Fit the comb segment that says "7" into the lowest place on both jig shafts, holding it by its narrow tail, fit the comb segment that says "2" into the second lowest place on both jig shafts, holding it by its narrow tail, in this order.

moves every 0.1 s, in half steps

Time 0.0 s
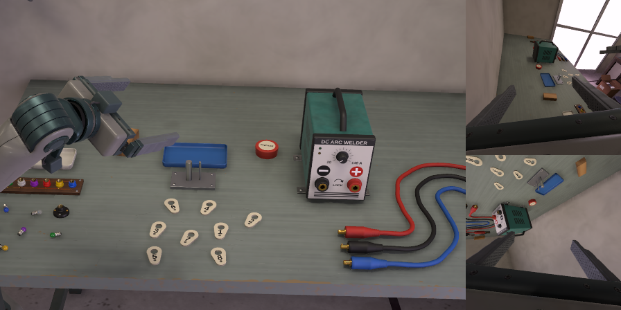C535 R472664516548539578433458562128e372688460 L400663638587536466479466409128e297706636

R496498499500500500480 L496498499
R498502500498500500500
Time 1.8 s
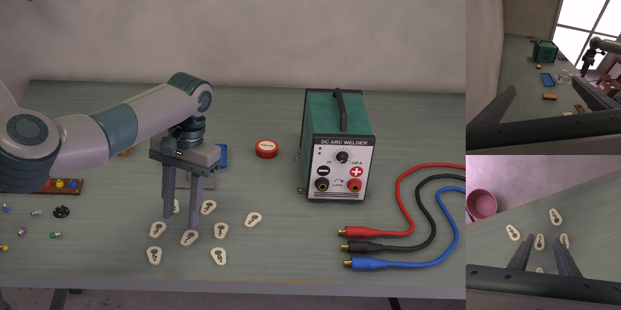C535 R485726512493599485411501545046e430648460 L400663638587537466479466408128e296706636

R504524491481490513500
R501512494491496506500
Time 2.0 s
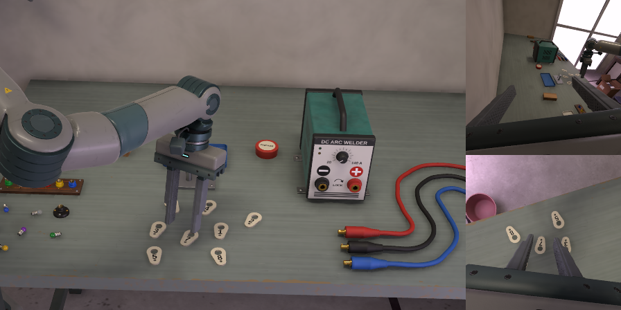C535 R486728511490597479410500543046e433648464 L400663638587537466479466409128e296706636

R498504498
hold
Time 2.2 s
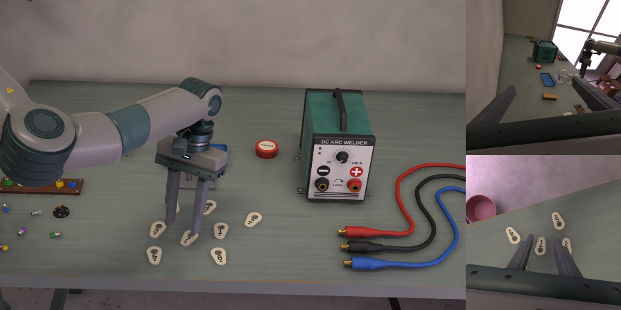C535 R486729511489597478410500543046e434649466 L399663638587537466479466409128e296706636

hold
hold
hold
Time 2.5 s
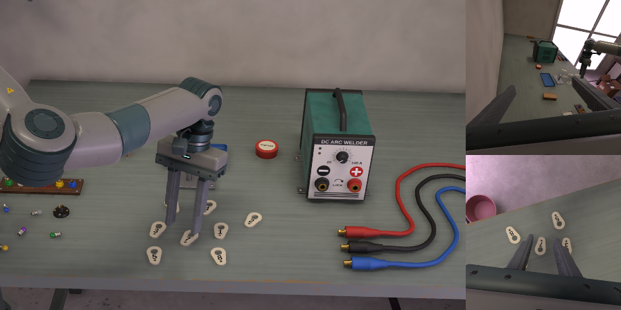C535 R486729511489597478410500543046e434649466 L399663638587537466479466409128e296706636

hold
L498498500
R494494499
hold
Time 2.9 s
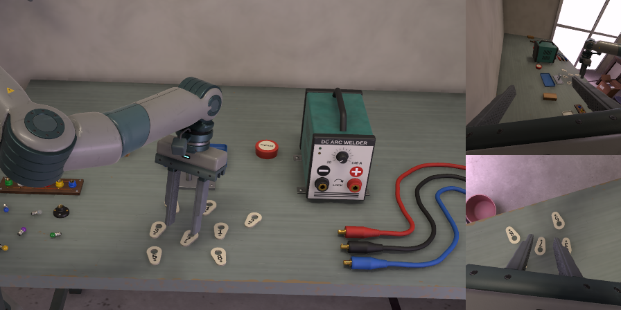C535 R486729511489597478410500543046e434649466 L400663638587537466479466409128e296706636

hold
hold
R496500499500500500497
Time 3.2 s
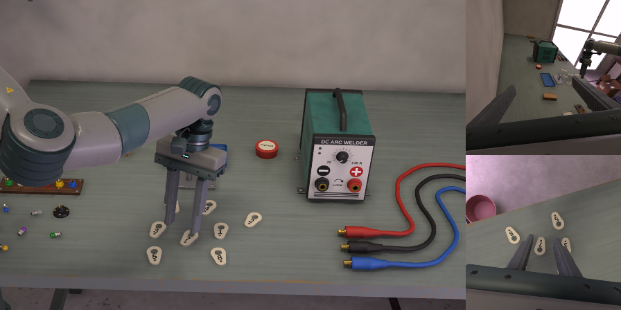C535 R485728511489597478410500543046e434648465 L400663638587537466479466409128e296706636

R498506500
R498522500
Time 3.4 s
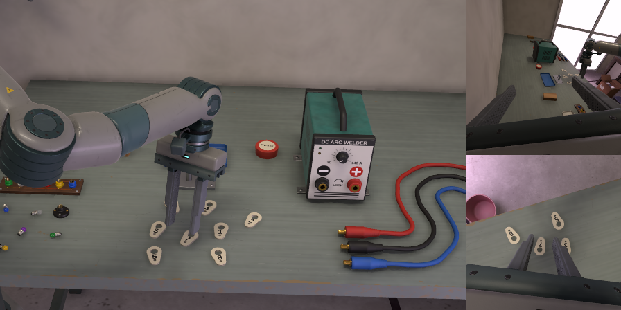C535 R485729511489597478410500543043e434649465 L400663638587537466479466409128e296706636

R500536498500500500496
R498546498
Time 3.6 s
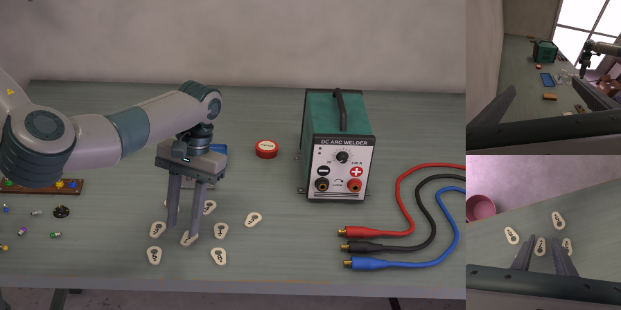C535 R485730511489597478410500543038e433650466 L400663638587537466479466409128e296706636

R501546496e491534517
R498536498
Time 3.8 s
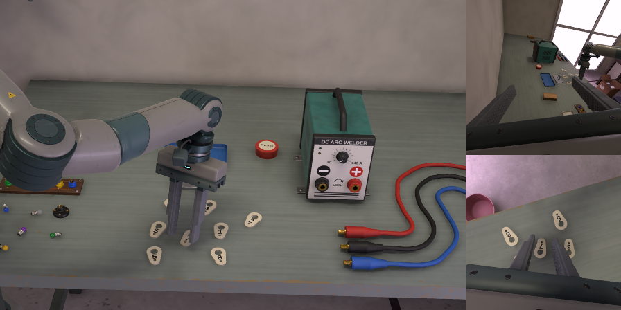C535 R486734511489597478410499543039e433652467 L400663638587537466479466409128e296706636

R500524498
R498512500
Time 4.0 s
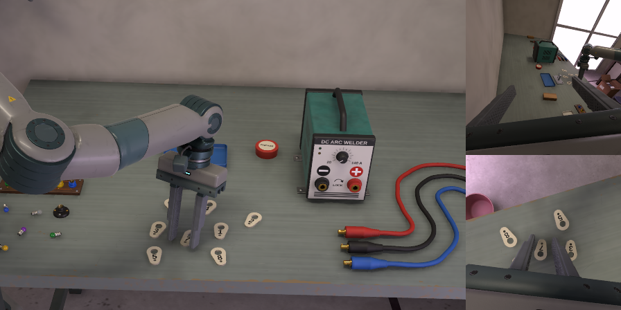C535 R486738511489597478410499543039e432654468 L400663638587537466479466409128e296705636

R498504500498500498497
hold
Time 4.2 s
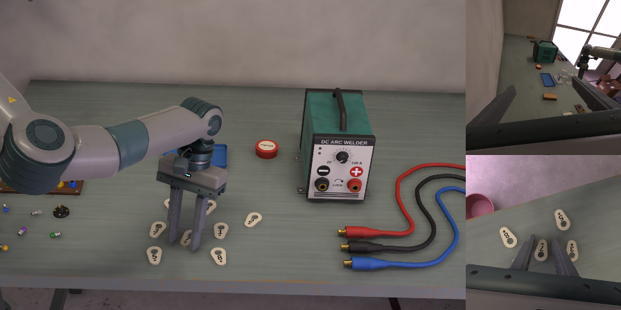C535 R486739510489597478410500543035e432655469 L400663638587537466479466409128e296705636

hold
R498496500
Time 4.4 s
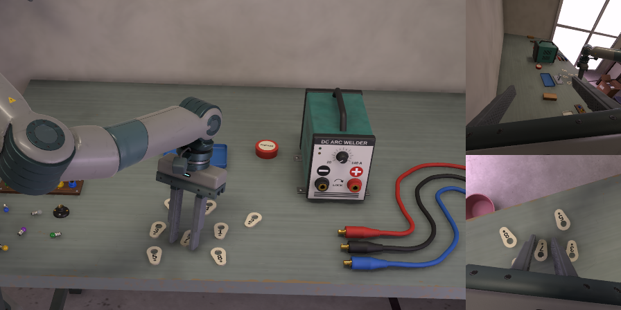C535 R486739510490597478410500543036e432655469 L400663638587537466479466409128e296705636

hold
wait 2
R498498500500500500465
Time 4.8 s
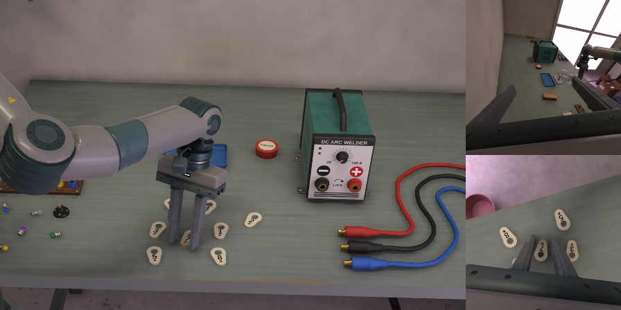C535 R486739510490597478410500543036e432655469 L400663638587537466479466409128e296705636

hold
hold
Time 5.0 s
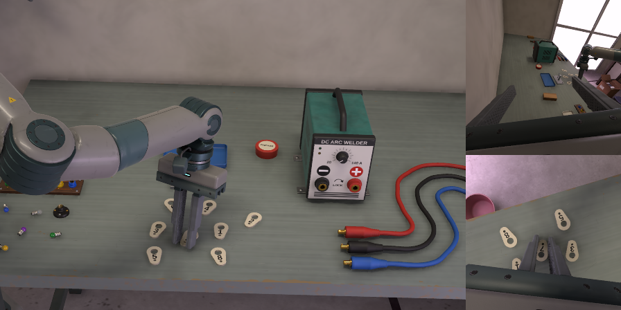C535 R486739510490597478410500543021e432655469 L400663638587537466479466409128e296705636

hold
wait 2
R496488499500500500505
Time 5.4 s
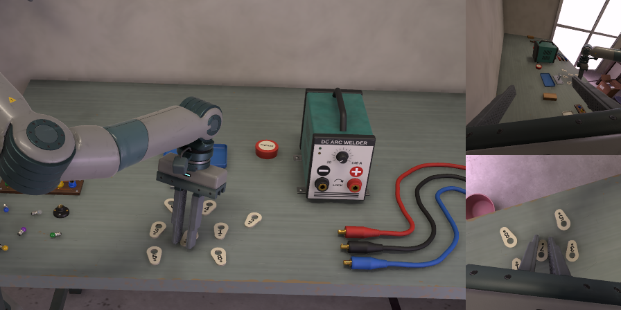C535 R486739510490597478410500543021e432655469 L400663638587537466479466409128e296705636

R496476499
R498446502502498498500
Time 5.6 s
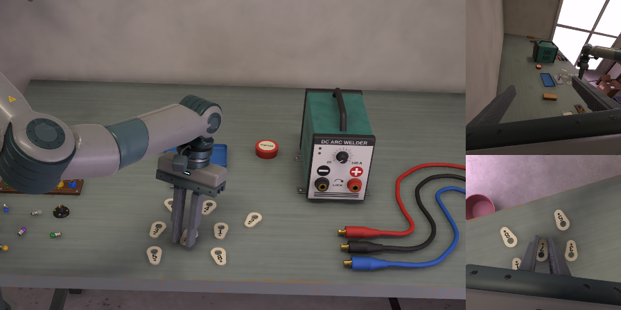C535 R486737510489597478410500543021e432654468 L400663638587537466479466409128e296705636

R499420506503494496500
R503404517505480493500e512446476
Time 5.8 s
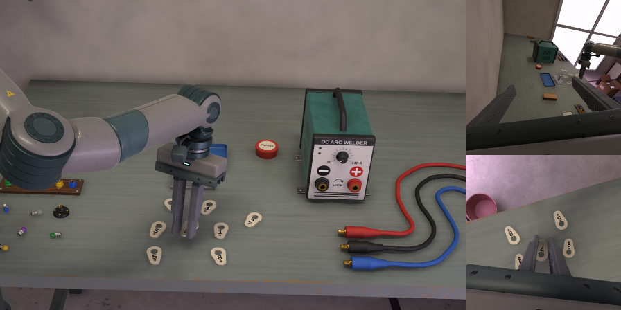C535 R486731511491597479409501541021e433651466 L400663638587537466479466409128e296705636

R505408531506464489500
R510432548507444485500
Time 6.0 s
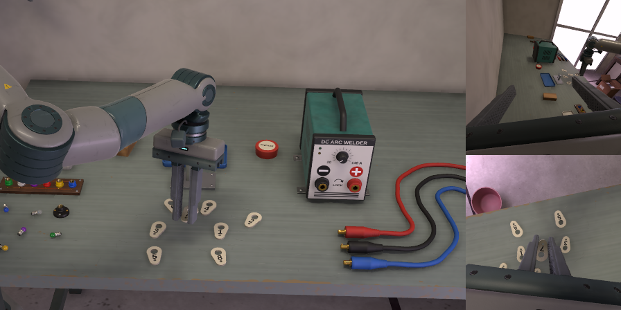C535 R487725513495598479406503535021e434646464 L400663638587537466479466409128e296706636

R513458563507428481500
R515480574506418479500
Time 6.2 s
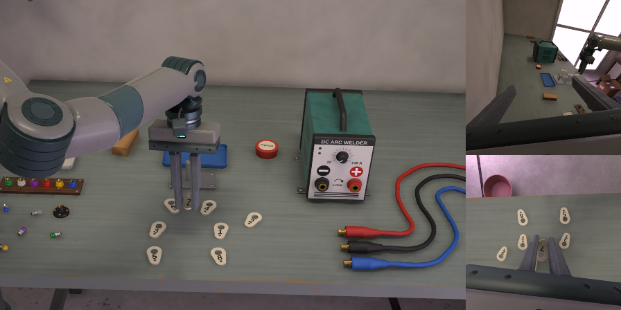C535 R488720519506598482401508511021e435642463 L400663638587537466479466409128e296706636

R517490578504414480500e506494503
R516494580501412482500e508504512
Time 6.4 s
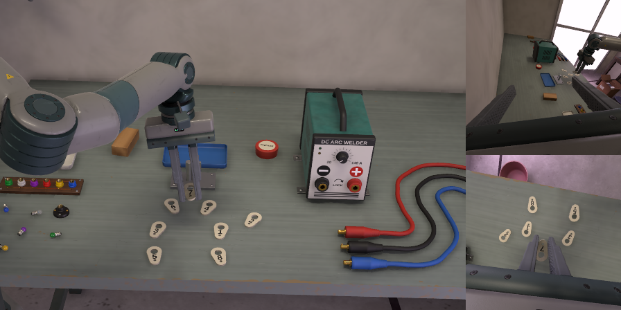C535 R490720525516598485402514487021e435641463 L400663638587537466479466409128e296706636

R514496582497412485500
R512496581492410486500
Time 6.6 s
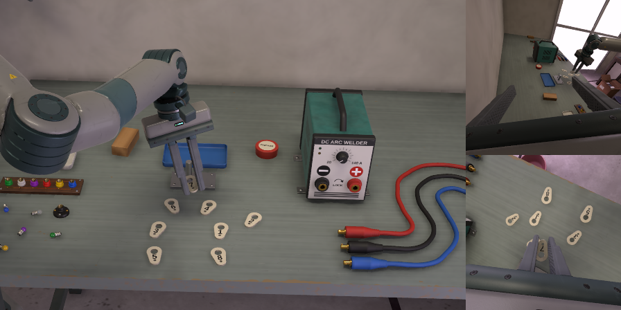C535 R491720530521597488406517469021e436642464 L400663638587537466479466409128e296706636

R512496583488410490500
R510496583487410494500
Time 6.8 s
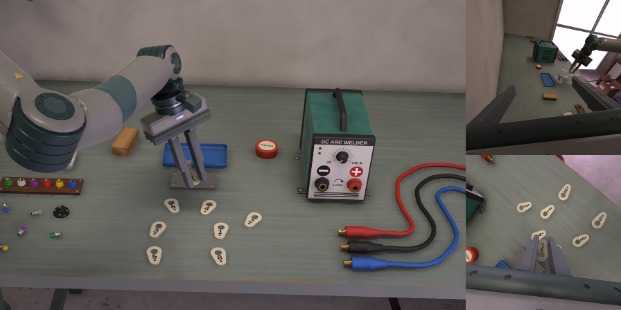C535 R492720538528596492422518440021e438643467 L400663638587537466479466409128e296706636

R510496583484412497500
R508496583482412501500
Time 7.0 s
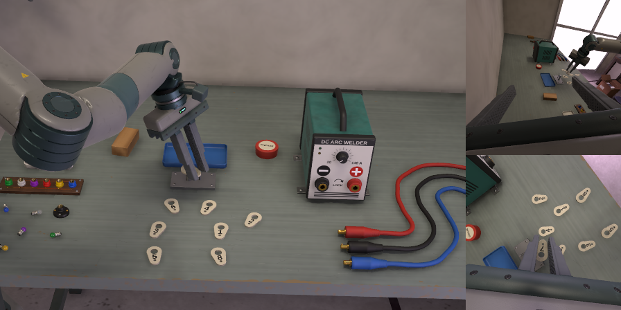C535 R493720545530595495439515422021e439644470 L400663638587537466479466409128e296706636

R506498582481412505500
R506500580482414507500
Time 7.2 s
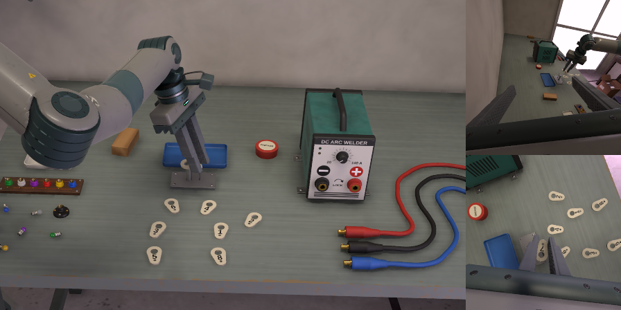C535 R493720552530595497460510409021e441646474 L400663638587537466479466409128e296706636

R503506576484418509500e520532560
R501512561486432510500
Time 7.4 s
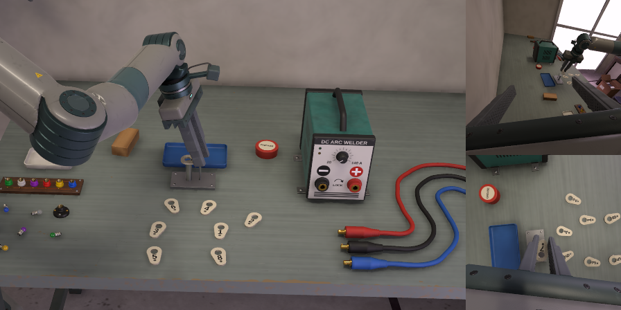C535 R494720557529596498476506403021e443648479 L400663638587537466479466409128e296706636

R500516547490450508500
R499514528493470505500
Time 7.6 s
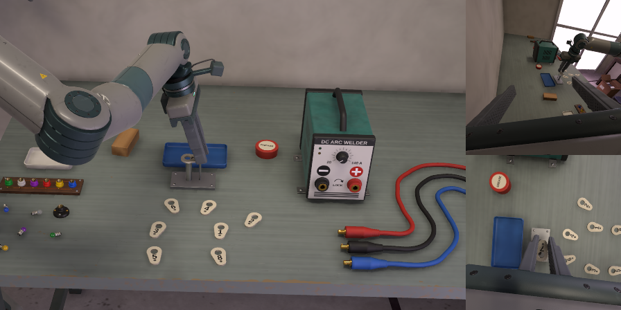C535 R494722562525597500495501400021e444651483 L400663638587537466479466409128e296706636

R498510514
hold
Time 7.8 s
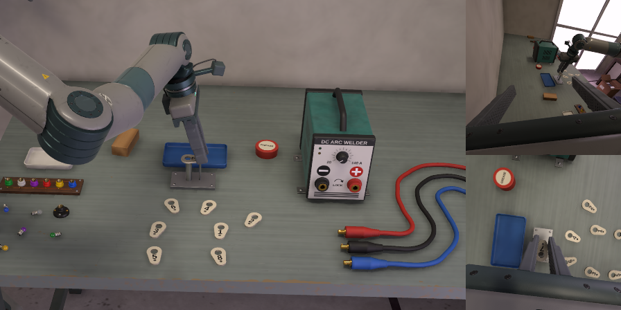C535 R494723563525597500499500400021e444652484 L400663638587537466479466409128e296706636

R498500502500498500500
R498498500
hold
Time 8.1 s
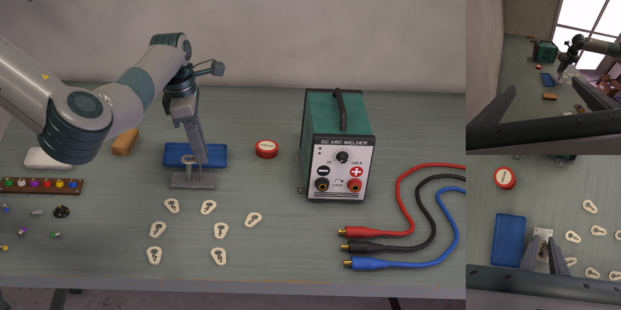C535 R494723563525597500499500400021e444652485 L400663638587537466479466409128e296706636

hold
R500498500500500500490
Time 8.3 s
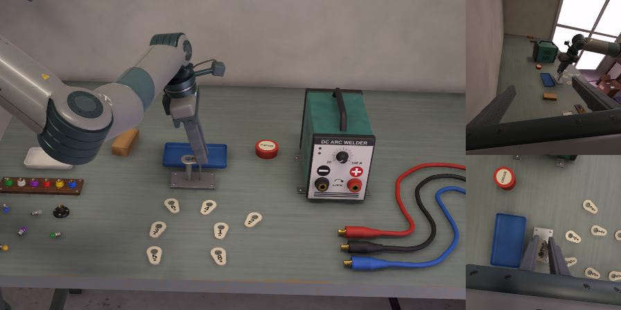C535 R494723563525597500499500400021e444652485 L400663638587537466479466409128e296706636

R500500500
R500502500
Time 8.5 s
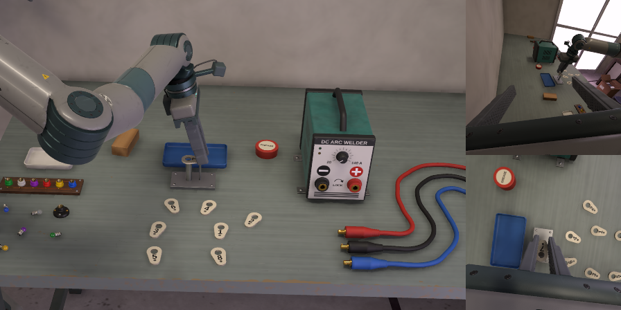C535 R494724563525597500499500400021e444652485 L400663638587537466479466409128e296706636

R500502500
R498502500
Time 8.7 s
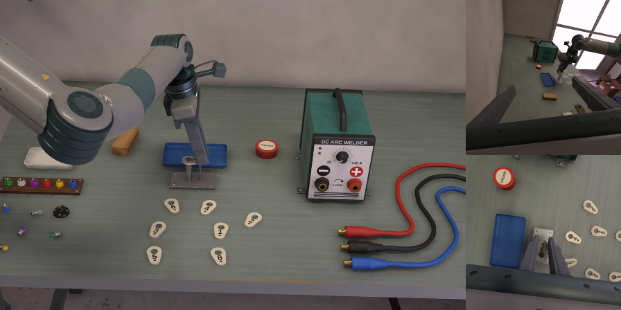C535 R495724563525597500499500400021e444652485 L400663638587537466479466409128e296706636

hold
R498500502
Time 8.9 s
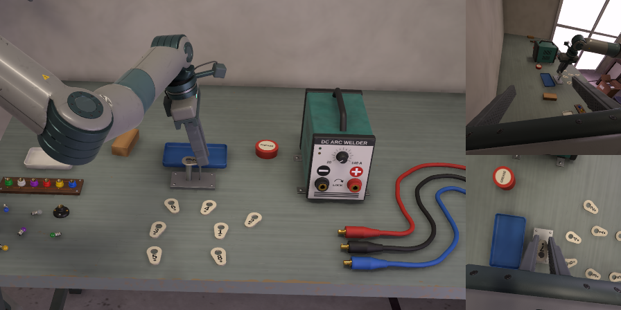C535 R494724563525597500499500400021e444652485 L400663638587537466479466409128e296706636

R498500502
hold
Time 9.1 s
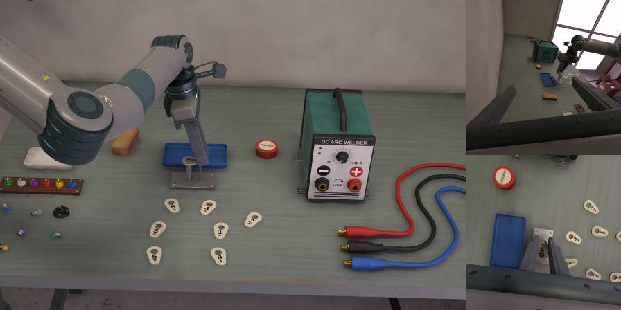C535 R494725563525597500499500400021e444653485 L400663638587537466479466409128e296706636

R498500500
hold
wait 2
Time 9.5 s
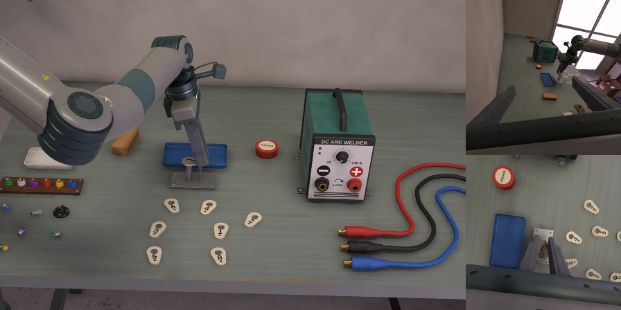C535 R495725563525597500499500400021e444653485 L400663638587537466479466409128e296706636

R496500499
R496502499
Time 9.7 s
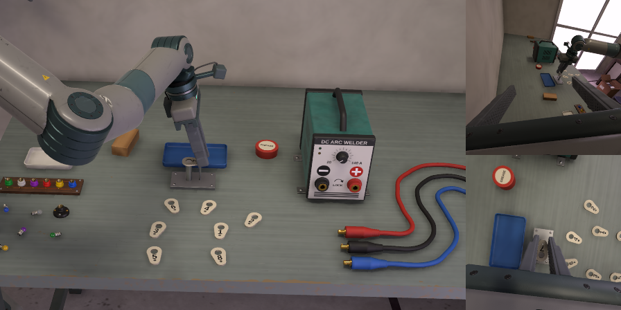C535 R495725563525597500499500400021e444653485 L400663638587537466479466409128e296706636

R496508499
R498512500
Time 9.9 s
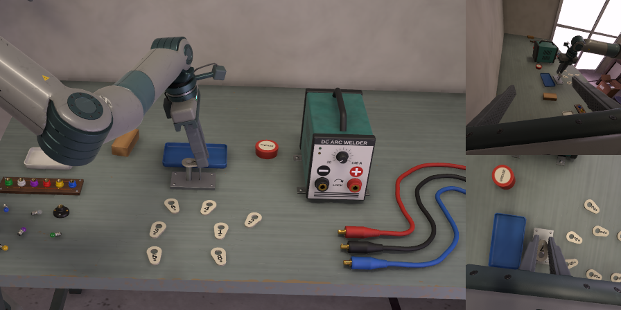C535 R494726563525597500499500400021e444653485 L400663638587537466479466409128e296706636

R498520500
R498526500
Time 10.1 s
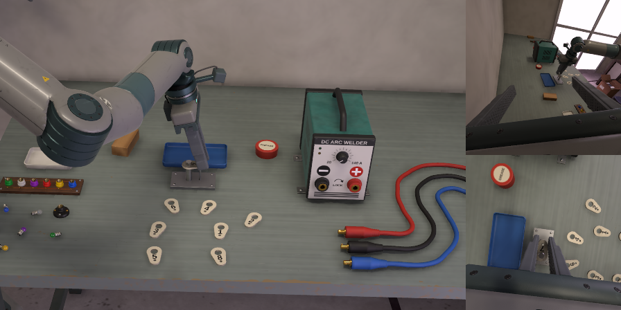C535 R494728563525597500499500400021e444654485 L400663638587537466479466409128e296706636

R498530500
R496532499
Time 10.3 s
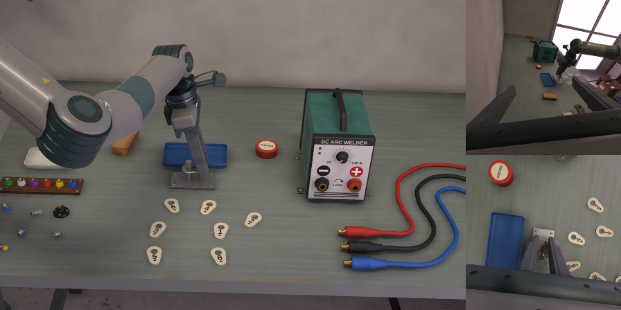C535 R495731563525597500499500400021e443655486 L400663638587537466479466409128e296706636

R496532499
R496530499
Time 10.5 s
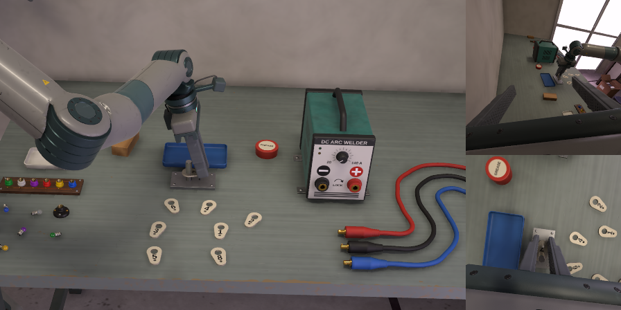C535 R495733563525597500499500400021e443656486 L400663638587537466479466409128e296706636

R498526500
R498518500
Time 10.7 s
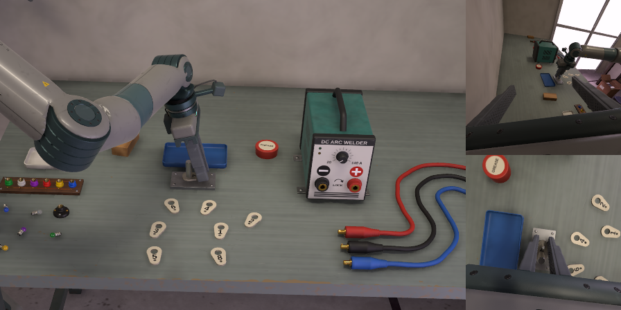C535 R495735563525597500499500400021e442657486 L400663638587537466479466409128e296706636

R498510500
R498504500
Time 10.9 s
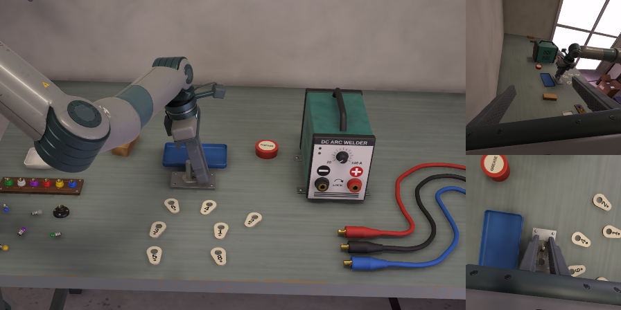C535 R495737563525597500499500400021e442658487 L400663638587537466479466409128e296706636

hold
hold
hold
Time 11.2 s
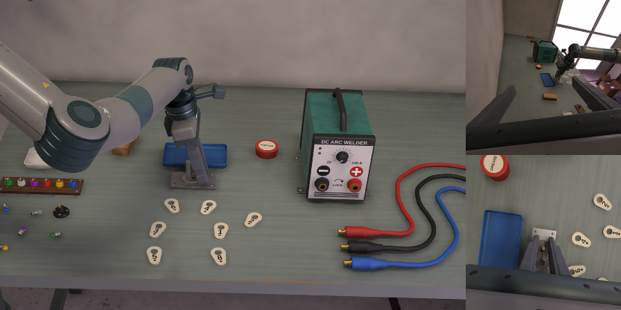C535 R495737563525597500499500400021e442658487 L400663638587537466479466409128e296706636

R496498499500500500526
hold
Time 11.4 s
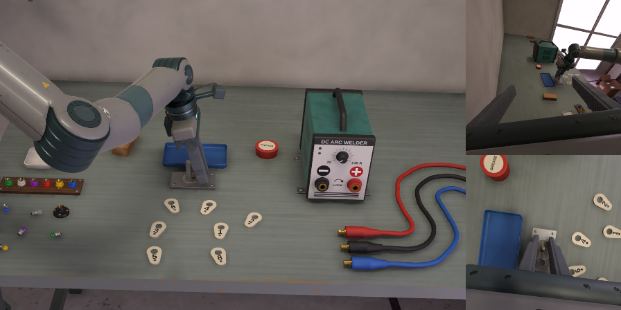C535 R494737563525597500499500400038e442658487 L400663638587537466479466409128e296706636

hold
hold
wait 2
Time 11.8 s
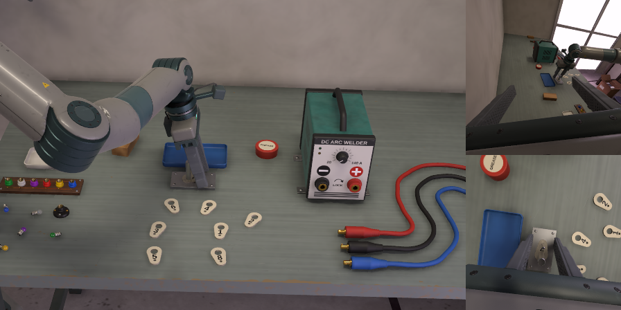C535 R494737563525597500499500400047e442658487 L400663638587537466479466409128e296706636

R498486500
R498472500
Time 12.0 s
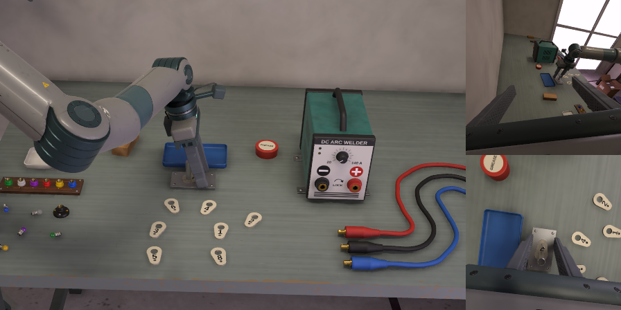C535 R494737563524597500499500400047e442658487 L400663638587537466479466409128e296706636

R500444498500504498500
R503422494503510496500
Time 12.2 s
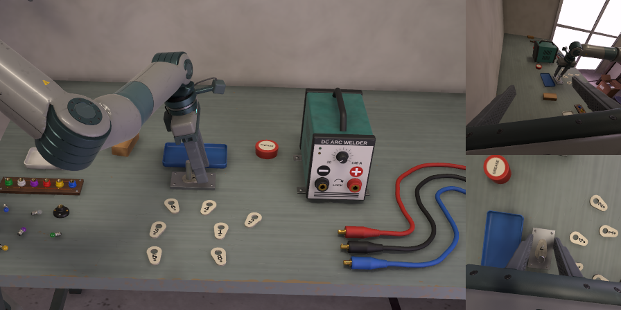C535 R495732563525597500498500400047e443656486 L400663638587537466479466409128e296706636

R513416484507526493500e505472481
R521426471510542490500
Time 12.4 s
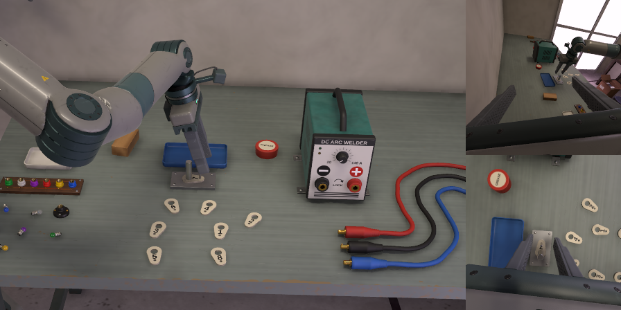C535 R496725561527596500491502400047e444653484 L400663638587537466479466409128e296705636

R527452460514560488500
R535472453519572487500
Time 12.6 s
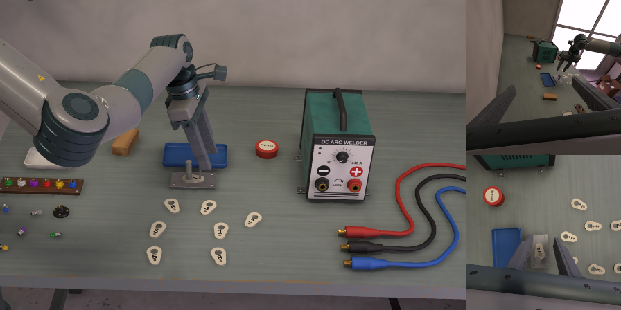C535 R498722559529596499479506402047e443651482 L400663638587537466479466409128e296705636

R538490448520580489500
R538498446522582492500
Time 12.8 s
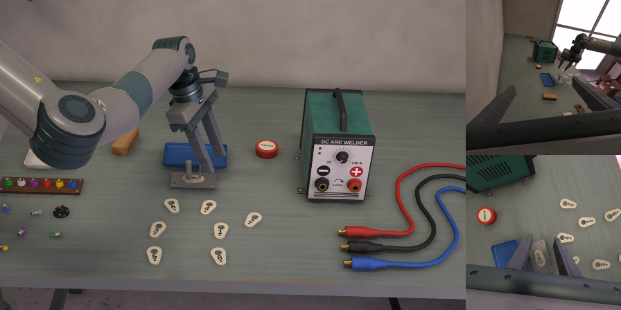C535 R502721554532595498454514412047e442651480 L400663638587537466479466409128e296705636

R536502445521584496500e487518494
R536504445521584498500e486524500
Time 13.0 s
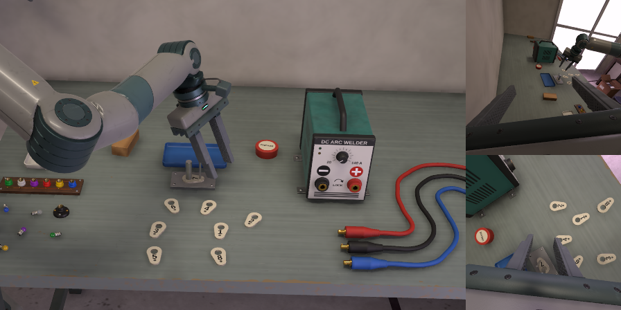C535 R505721550532595496435519427047e441652479 L400663638587537466479466409128e296705636

R534506445520584502500
R532510445517584505500
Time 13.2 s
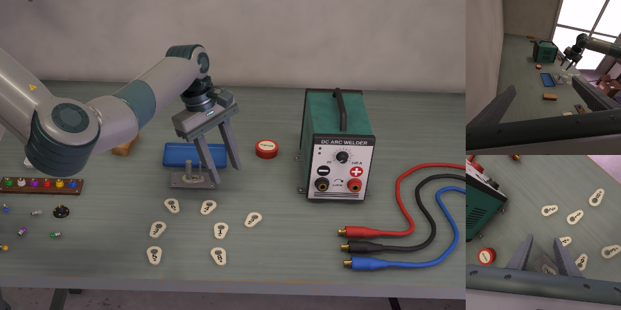C535 R508722545530595494419522445047e440654479 L400663638587537466479466409128e296705636

R530512446517584509500
R530514446514582513500
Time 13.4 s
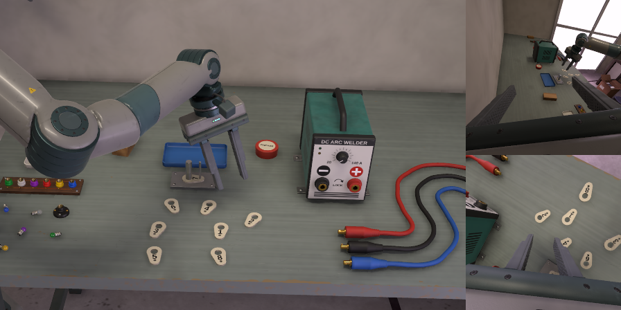C535 R511723541526596492408522467047e440655480 L400663638587537466479466409128e296705636

R528514448509582516500e508528544
R526518448507582519500
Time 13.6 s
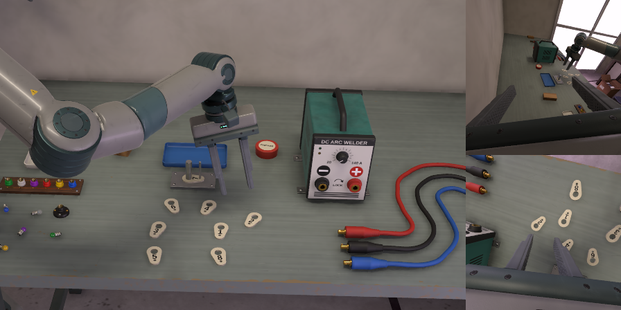C535 R513724538521597490403519484047e440657483 L400663638587537466479466409128e296705636

R523518449502582523500
R521518451498580524500
